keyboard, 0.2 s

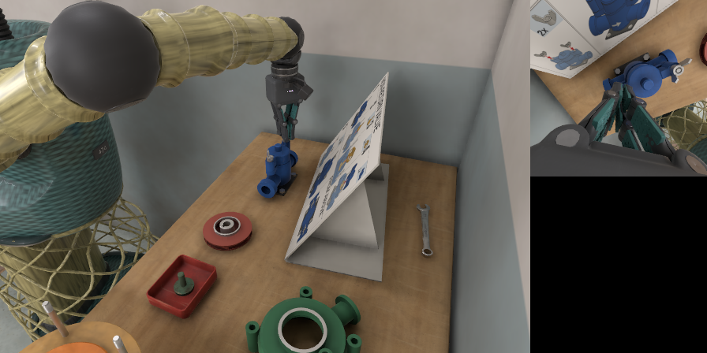R 34 436 819, 0 100 0, -92 0 -38, 3. Camera 569, -2 58 82, 100 4 0

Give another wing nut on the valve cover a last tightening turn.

> e6 x3
